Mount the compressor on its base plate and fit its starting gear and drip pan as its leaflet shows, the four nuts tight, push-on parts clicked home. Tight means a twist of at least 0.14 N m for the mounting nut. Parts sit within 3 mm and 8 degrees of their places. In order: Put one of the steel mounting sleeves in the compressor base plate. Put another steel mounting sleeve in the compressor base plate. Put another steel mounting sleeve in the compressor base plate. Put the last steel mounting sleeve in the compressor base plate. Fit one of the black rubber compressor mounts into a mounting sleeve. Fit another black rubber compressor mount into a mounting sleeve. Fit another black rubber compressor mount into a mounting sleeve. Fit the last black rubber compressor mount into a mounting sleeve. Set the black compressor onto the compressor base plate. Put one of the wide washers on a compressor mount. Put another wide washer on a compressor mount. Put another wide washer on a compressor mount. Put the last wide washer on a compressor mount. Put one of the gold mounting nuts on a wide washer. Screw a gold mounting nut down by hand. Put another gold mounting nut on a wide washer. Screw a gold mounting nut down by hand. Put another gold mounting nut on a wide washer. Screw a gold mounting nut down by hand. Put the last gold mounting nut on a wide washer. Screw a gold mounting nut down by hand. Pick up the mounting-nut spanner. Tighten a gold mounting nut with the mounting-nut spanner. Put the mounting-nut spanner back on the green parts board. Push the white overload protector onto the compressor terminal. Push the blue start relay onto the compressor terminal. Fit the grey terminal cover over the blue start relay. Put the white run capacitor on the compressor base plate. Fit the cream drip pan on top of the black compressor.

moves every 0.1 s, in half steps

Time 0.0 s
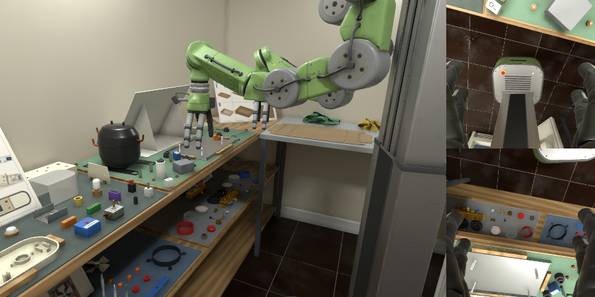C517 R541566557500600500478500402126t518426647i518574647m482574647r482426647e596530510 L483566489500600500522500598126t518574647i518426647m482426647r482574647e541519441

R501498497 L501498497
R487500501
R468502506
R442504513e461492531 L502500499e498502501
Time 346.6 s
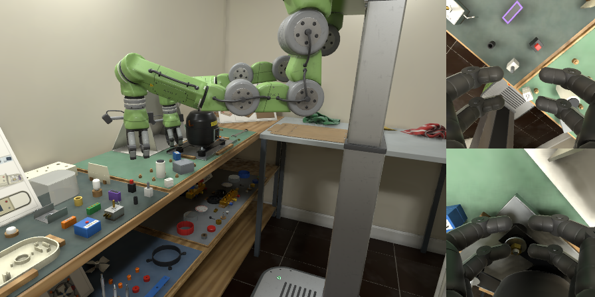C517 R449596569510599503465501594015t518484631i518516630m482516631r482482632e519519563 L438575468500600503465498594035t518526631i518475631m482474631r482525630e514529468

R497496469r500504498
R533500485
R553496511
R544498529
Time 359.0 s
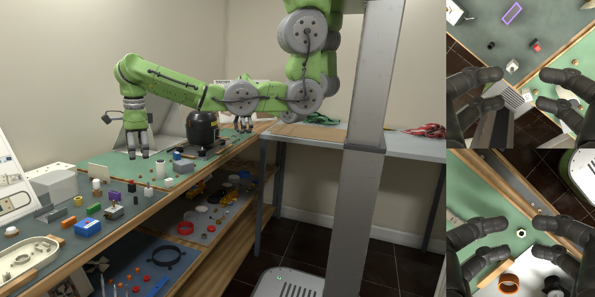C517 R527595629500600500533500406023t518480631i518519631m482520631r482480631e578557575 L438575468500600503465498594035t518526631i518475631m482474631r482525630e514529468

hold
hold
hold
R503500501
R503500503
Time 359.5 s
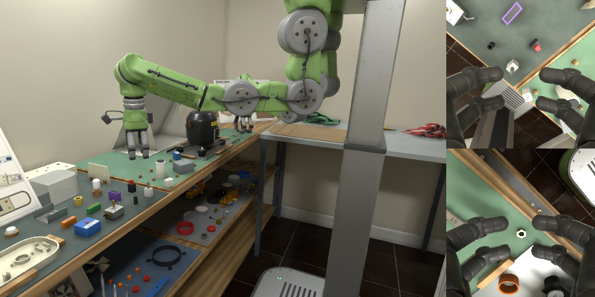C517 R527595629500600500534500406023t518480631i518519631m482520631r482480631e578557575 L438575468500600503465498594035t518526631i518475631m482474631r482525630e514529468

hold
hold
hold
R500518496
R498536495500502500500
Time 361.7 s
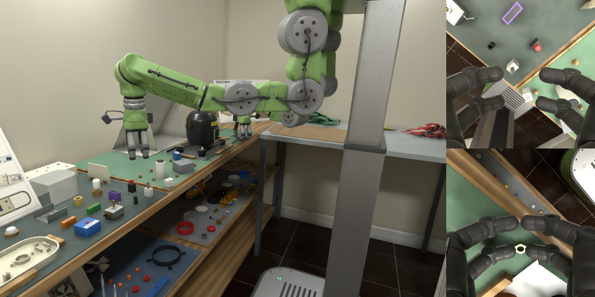C517 R527605628500600500533500406000t518492631i518507631m482513631r482486631e579561574 L438575468500600503465497594035t518526631i518475631m482474631r482525630e514529468

R503498501t500504500
Rt500500498i500498498m500497498r500504498
Rt500500498i500498497m500496498
R502500499t500501498i500496498m500495499r500505499
Ri500497499r500504499
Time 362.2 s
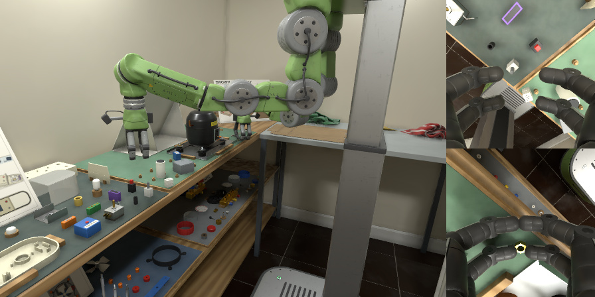C517 R527604628500600500533500406000t518492630i518505630m482512630r482488630e579561574 L438575468500600503465497594035t518526631i518475631m482474631r482525630e514529468

Ri500497499
hold
hold
R502490499
R499478498
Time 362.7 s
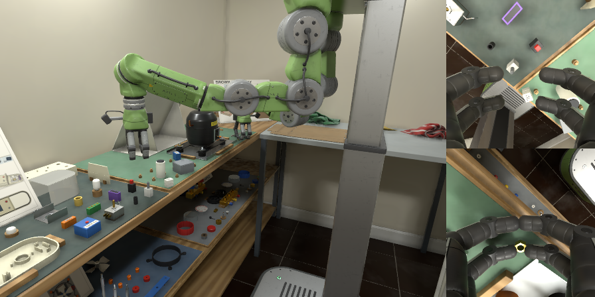C517 R527603628500600500533500406000t518492630i518505630m482511631r482488631e579561574 L438575468500600503465498594035t518526631i518475631m482474631r482525630e514529468

R485466491500504500500
R469458479500508500500
R448456458500512500500
R435458437498518501500
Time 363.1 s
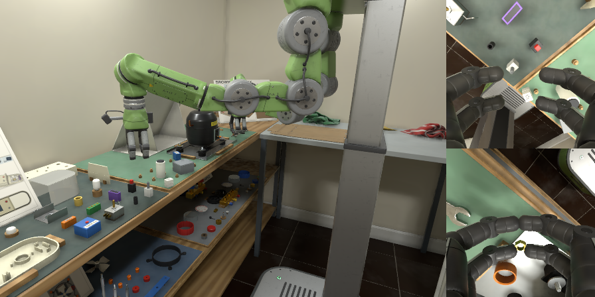C517 R519595622500600500526500403000t518492630i518505630m482511631r482488631e575558575 L438575468500600503465498594035t518526631i518475631m482474631r482525630e514529468

R432470421498522501500
R440482415500524500500
R455494428500520500500
R471500450498514501500
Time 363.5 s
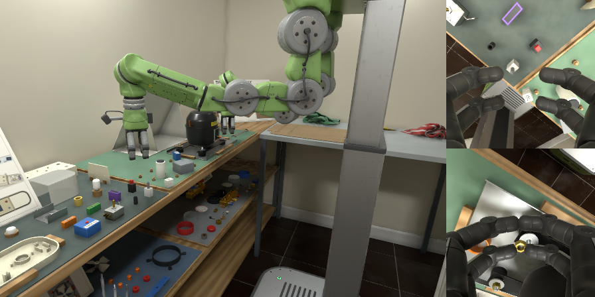C517 R508592607501600501512501401000t518492630i518505630m482511631r482488631e570556572 L438576468500600503465498594035t518526631i518475631m482474631r482525630e514529468

R486500473
hold
R502500499
hold
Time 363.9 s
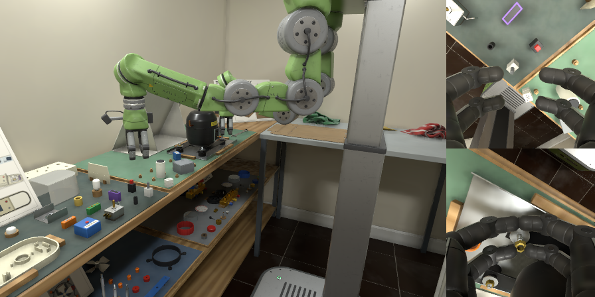C517 R505592604500600500509500400000t518492630i518505630m482511631r482488631e569557571 L438575468500600503465498594035t518526631i518475631m482474631r482525630e514529468

hold
R505504502499500503500
R505510502500500504500
R503514503
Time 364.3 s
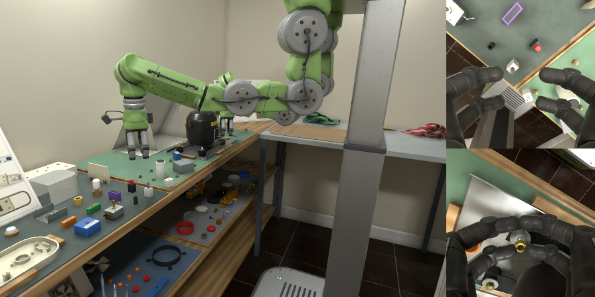C517 R506594604499600500509500400000t518492630i518505630m482511631r482488631e570558571 L438575468500600503465497594035t518526631i518475631m482474631r482525630e514529468

R503514501
hold
R502502499
Ri500498498
hold
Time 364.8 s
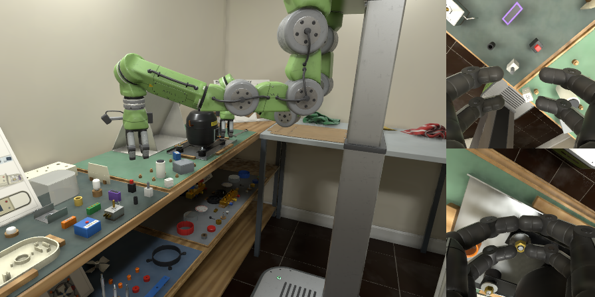C517 R506595604498600500509500400000t518492630i518505630m482511631r482488631e571559571 L438575468500600503465497594035t518526631i518475631m482474631r482525630e514529468

Rt500501499i500498499
Rt500499500i500501500m500498499r500502499
Rt500495500i500507500m500502499r500499499
Rt500492501i500510501m500504500r500497500
Rr500496500
Rr500497500
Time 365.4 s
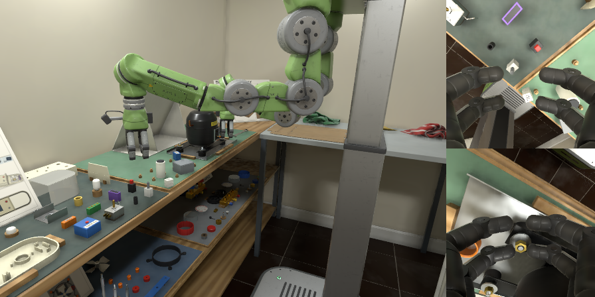C517 R506595604499600500509500400014t518485631i518514631m482515631r482485631e571559571 L438575468500600503465498594035t518526631i518475631m482474631r482525630e514529468

Ri500502500
hold
R505500502499500503500
R517504512498500510500e523508496
R522510519499500518500e538514492
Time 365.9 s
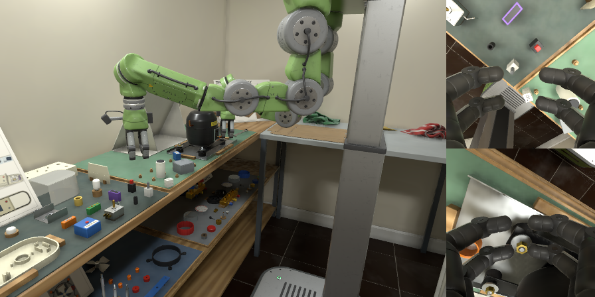C517 R507596605496600499510499400016t518484631i518515631m482515631r482484630e573560570 L438576468500600503465498594035t518526631i518475631m482474631r482525630e514529468

R494506511500500515500e514510498
R464502499m500498499e478502510 Le498500501
R463496481
R490500472m500495498
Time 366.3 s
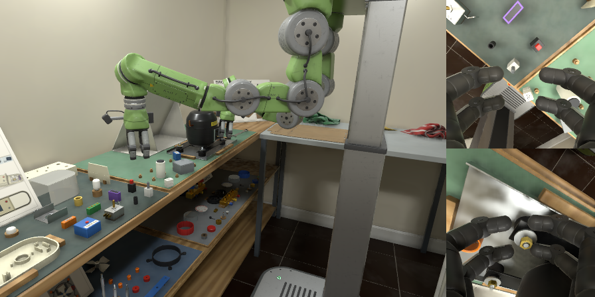C517 R503596605489599499510500400016t518484631i518515631m482517631r482484630e572561570 L439575468500600503465497594035t518526631i518475631m482474631r482525630e514529468

R528500479m500498499
R551498497
R543498518r500502500
R516500530r500504499
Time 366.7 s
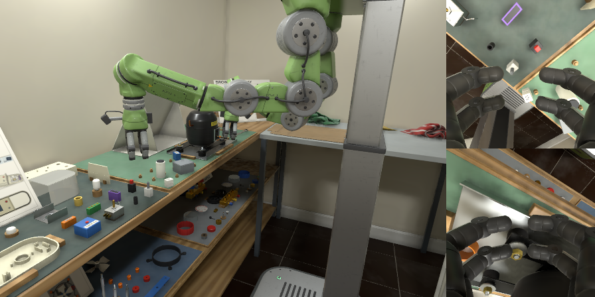C517 R509597604489599499510500400016t518484631i518515631m482515630r482483631e578562568 L438575468500600503465497594035t518526631i518475631m482474631r482525630e514529468

R475500522
R449500503
R456496480m500499501
R481500471r500499500
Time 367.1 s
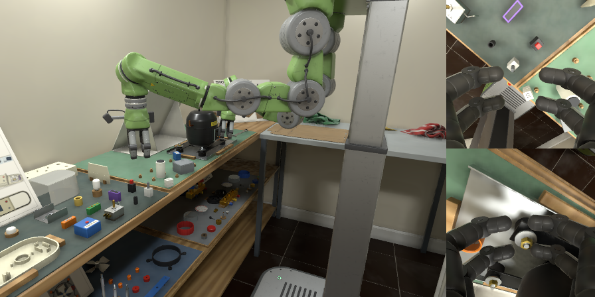C517 R503596605489599499510500400016t518484631i518515631m482517631r482485631e573561571 L439575468500600503465497594035t518526631i518475631m482474631r482525630e514529468

R525502478
R550498495
R543496518r500501500
R518498529
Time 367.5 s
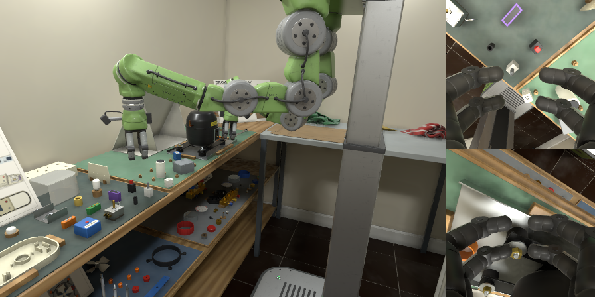C517 R509597604489599499510500400016t518484631i518515631m482516631r482483631e578562568 L438576468500600503465497594035t518526631i518475631m482474631r482525630e514529468

R477500521
R451502502
R460500483
R490498472
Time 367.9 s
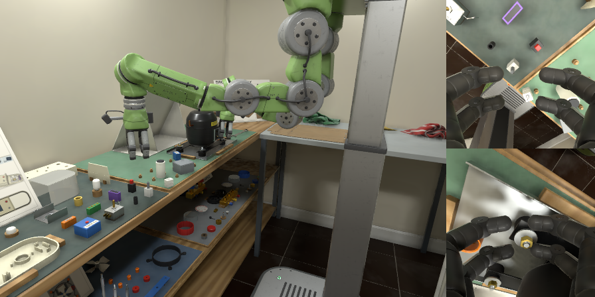C517 R502597605489599499510500400016t518484631i518515631m482517631r482484631e572561571 L438576468500600503465498594035t518526631i518475631m482474631r482525630e514529468

R531498477
R553496496
R541498519
R514500531r500504498
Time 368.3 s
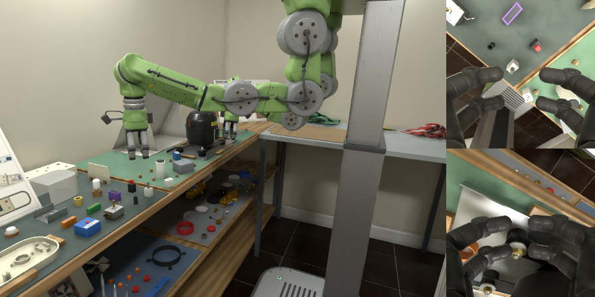C517 R509596604489599499510500400016t518484631i518515631m482516631r482483631e578562568 L438575468500600503465497594035t518526631i518475631m482474631r482525630e514529468

R473500523
R451500502
R458496479
R482502471
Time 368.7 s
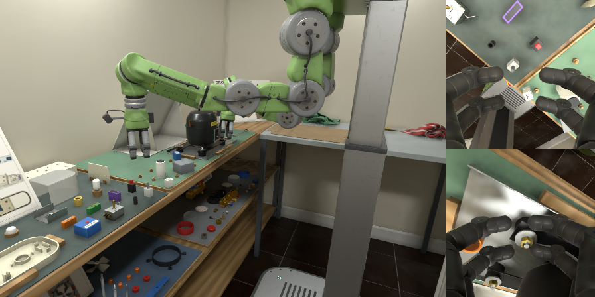C517 R503596605489599499510500400016t518484631i518515631m482517631r482485630e573561571 L439575468500600503465497594035t518526631i518475631m482474631r482525630e514529468

R525502478
R553498496
R545498517r500501500
R518498529r500503499
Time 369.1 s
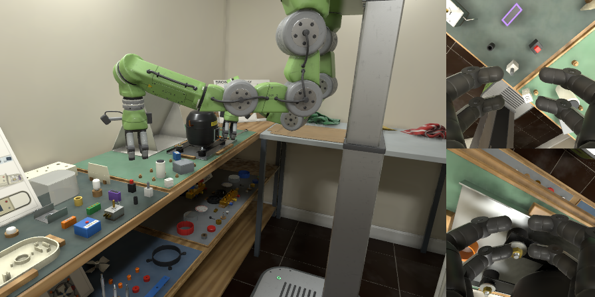C517 R509597604489599499510500400016t518484631i518515631m482516631r482484631e578562568 L438576468500600503465497594035t518526631i518475631m482474631r482525630e514529468

R475498522
R451500502
R461500482
R491500471
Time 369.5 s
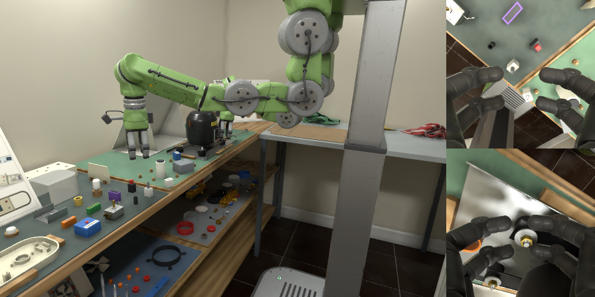C517 R503597605490599499510500400016t518484631i518515631m482517631r482484631e572561571 L438576468500600503465498594035t518526631i518475631m482474631r482525630e514529468

R530498478
R553496496
R543500518
R514502531r500504499
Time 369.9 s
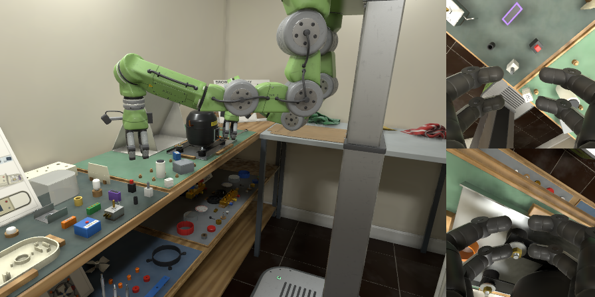C517 R509596604489599499510500400016t518484631i518515631m482516631r482483631e578562568 L438575468500600503465497594035t518526631i518475631m482474631r482525630e514529468

R473500523r500501500
R451500502
R461498482
R491500471
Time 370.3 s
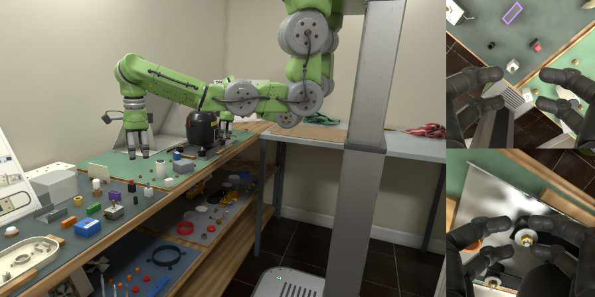C517 R502597605490599499510500400016t518484631i518515631m482517631r482485631e572561571 L438576468500600503465498594035t518526631i518475631m482474631r482525630e514529468

R531498477
R553498496
R543502518
R513502529r500504498
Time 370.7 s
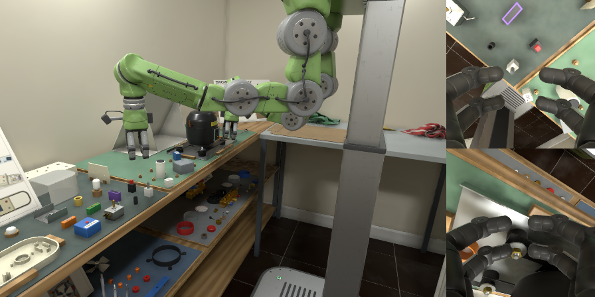C517 R509597604489599499510500400016t518484631i518515631m482516631r482483631e578562568 L438575468500600503465497594035t518526631i518475631m482474631r482525630e514529468

R473500523
R451500502r500501500
R458496479
R487502471m500496499
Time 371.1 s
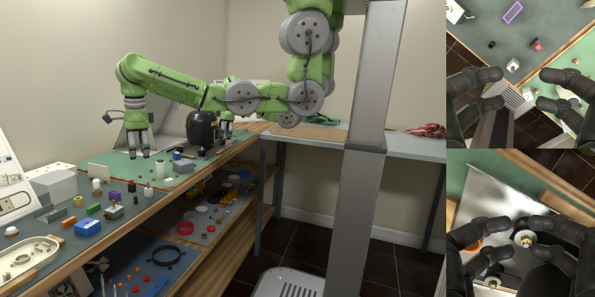C517 R503597605489599499510500400016t518484631i518515631m482517631r482485631e572561571 L439575468500600503465498594035t518526631i518475631m482474631r482525630e514529468

R528500479
R553496496
R545498517
R518500529r500503498
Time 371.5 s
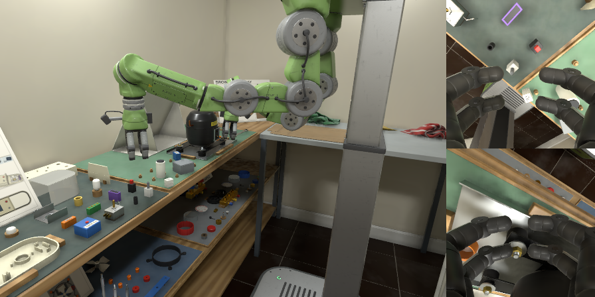C517 R509597604489599499510500400016t518484631i518515631m482515630r482484631e578562568 L438575468500600503465497594035t518526631i518475631m482474631r482525630e514529468

R475500522
R449500503
R461498482
R493500470
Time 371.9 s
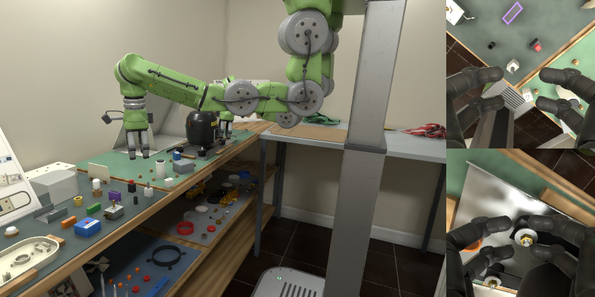C517 R503596606489599499510500400016t518484631i518515631m482518631r482485630e572561571 L438575468500600503465497594035t518526631i518475631m482474631r482525630e514529468

R531498477
R553496496
R546502519
R514502531r500504499
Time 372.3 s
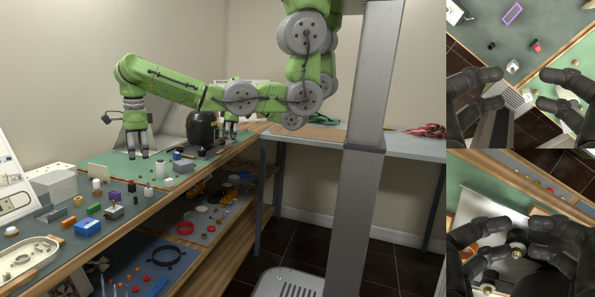C517 R509596604489599499510500400016t518484631i518515631m482515630r482483631e578562568 L438575468500600503465497594035t518526631i518475631m482474631r482525630e514529468

R473500523
R451500504
R473496488
R503500488
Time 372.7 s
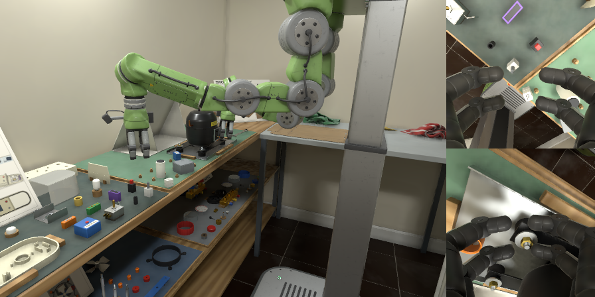C517 R504597606489599499510500400016t518484631i518515631m482518631r482485631e573561570 L438575468500600503465498594035t518526631i518475631m482474631r482525630e514529468

R517500490m500497499
Rm500499500
hold
hold
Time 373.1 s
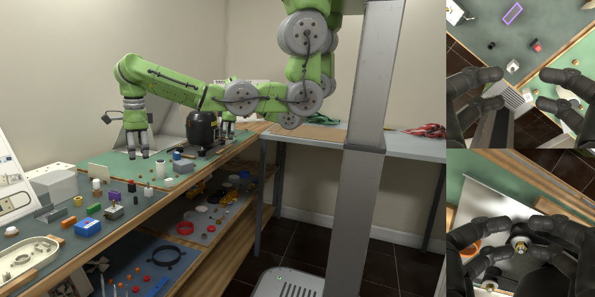C517 R506597604489599499510500400016t518484631i518515631m482515630r482485631e575562569 L438575468500600503465497594035t518526631i518475631m482474631r482525630e514529468

R515500509
R521498517499502498500
R494498511
R462498499500500500500
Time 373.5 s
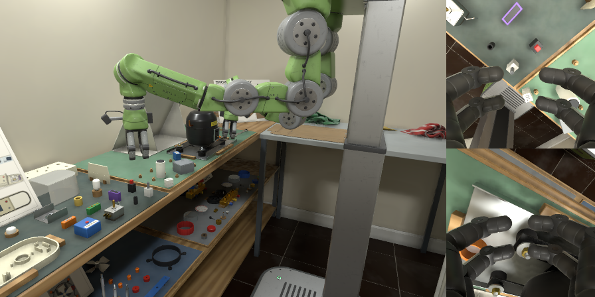C517 R508597607490600499509500400016t518484631i518515631m482516630r482485631e576561570 L438575468500600503465497594035t518526631i518475631m482474631r482525630e514529468

R458496479m500500501
R468494468
R495494474m500501502
R534504493m500500501
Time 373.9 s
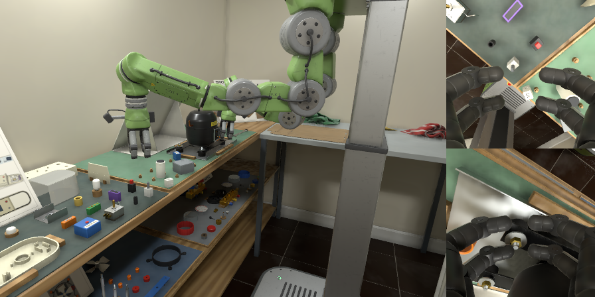C517 R505596603489599499510500400016t518484631i518515631m482516631r482484631e575562569 L438575468500600502465498594035t518526631i518475631m482474631r482525630e514529468

R538502516
R519500529
R484500523r500499501
R456500504
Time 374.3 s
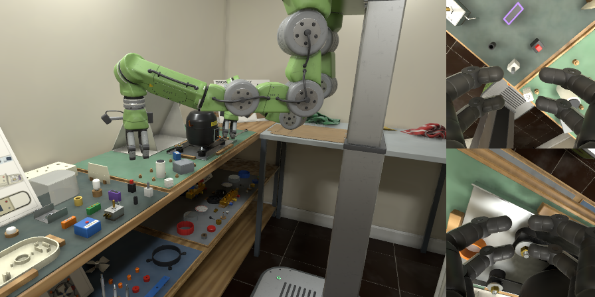C517 R508597606490599499509500400016t518484631i518515631m482517631r482485631e575561570 L439575468500600503465497594035t518526631i518475631m482474631r482525630e514529468

R459498481m500499500
R469496470m500498501
R512506477
R544498496
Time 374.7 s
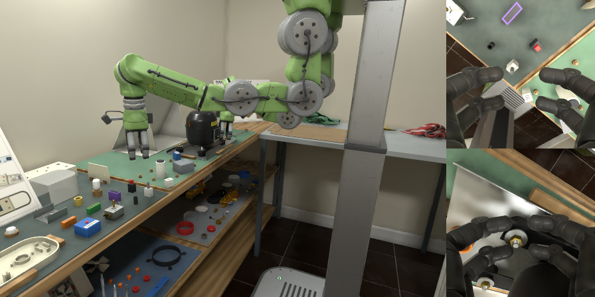C517 R504597603490599499509500400016t518484631i518515631m482516631r482483631e575562569 L438576468500600503465498594035t518526631i518475631m482474631r482525630e514529468

R545498517r500502499
R522498530
R481498522
R451500504
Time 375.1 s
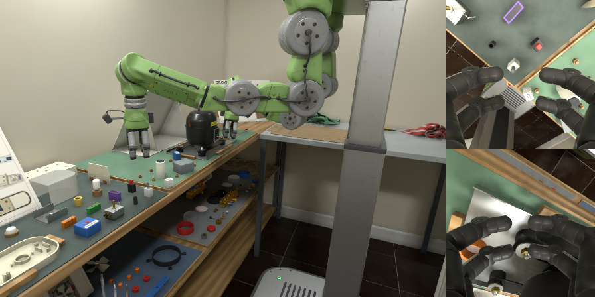C517 R508596606489599499509500400016t518484631i518515631m482516631r482484631e575561570 L439575468500600503465497594035t518526631i518475631m482474631r482525630e514529468

R459500481
R471494469
R497496475m500498501
R534504493m500499500
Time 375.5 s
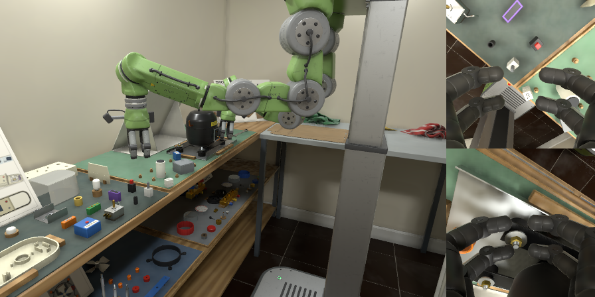C517 R505596603489599499510500400016t518484631i518515631m482516631r482484630e575561569 L438575468500600502465498594035t518526631i518475631m482474631r482525630e514529468

R527500506
R505500511
R494500511
Rm500501500r500500501
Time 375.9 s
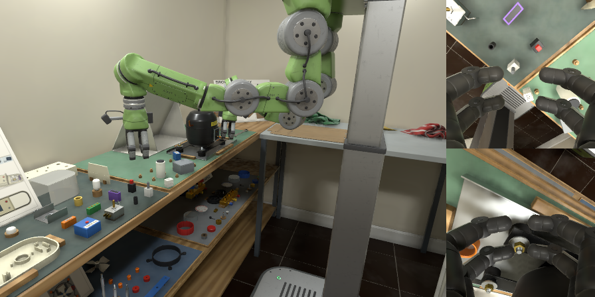C517 R506596604489599499509500400016t518484631i518515631m482515631r482485630e575561569 L439575468500600503465497594035t518526631i518475631m482474631r482525630e514529468

hold
hold
R506482504500506500500t500498500i500503500m500503500r500497500
R514468516497516499500t500496500i500504500m500504500r500496500
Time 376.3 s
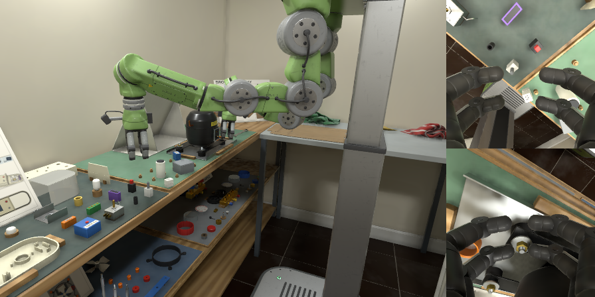C517 R506595605490599499508500400016t518484631i518516631m482516631r482484631e575561569 L438576468500600503465498594035t518526631i518475631m482474631r482525630e514529468

R514466542497542497500
R510474572495570494500e474466534 Le498502501
R500482592494584492500
R492490600495584494500
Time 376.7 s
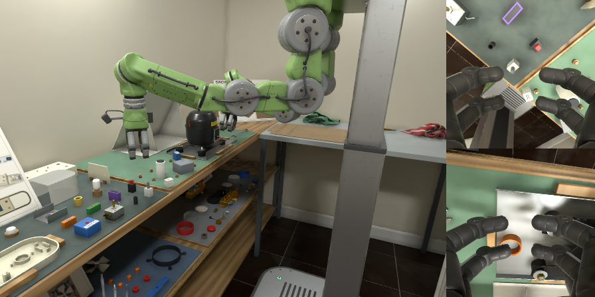C517 R508590618493600499464497407023t518480631i518519631m482520631r482481631e570555576 L438575468500600503465497594035t518526631i518475631m482474631r482525630e514529468

R484500601496580495500
R477502600498576495500
R468506595499576494500
R460510586502580495500
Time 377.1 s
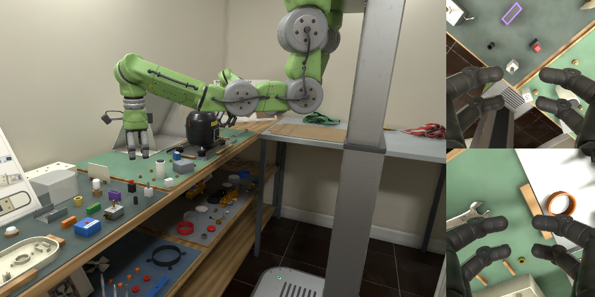C517 R504590637497600498423497436023t518480631i518519631m482520631r482481631e559550591 L438576468500600503465498594035t518526631i518475631m482474631r482525630e514529468

R445514568503586497500
R436516548502586499500
R441514524502572499500
R454512505503552501500
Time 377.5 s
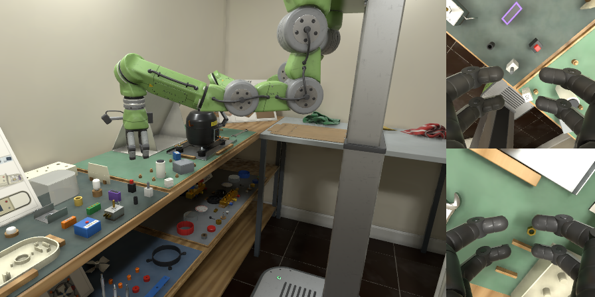C517 R491594651501600499400501497023t518480631i518519631m482520631r482481631e548541600 L438575468500600503465498594035t518526631i518475631m482474631r482525630e514529468

R475506498503528503500
R492500497
hold
hold
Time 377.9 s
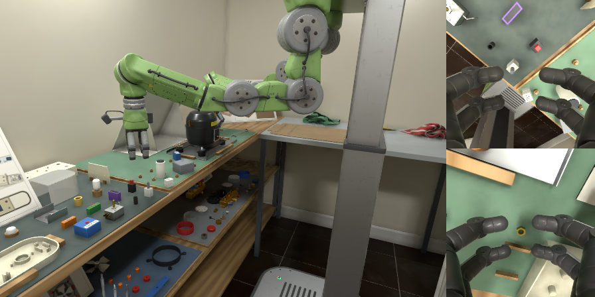C517 R487595651500600500400500509023t518480631i518519631m482520631r482481631e546539601 L438575468500600503465497594035t518526631i518475631m482474631r482525630e514529468

R501500497500500500500
hold
R502510499e496512502
R502528499
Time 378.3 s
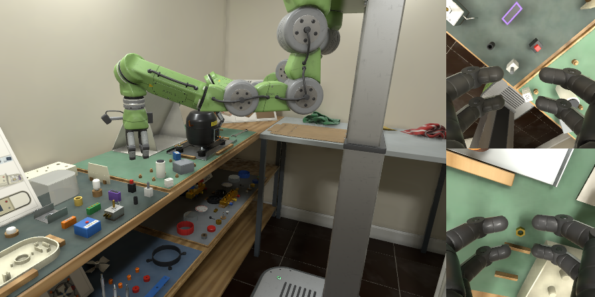C517 R487596651500600500400500509023t518480631i518519631m482520631r482481631e546540600 L438576468500600503465497594035t518526631i518475631m482474631r482525630e514529468

R502540499
R500538500
R503532497
R503514497
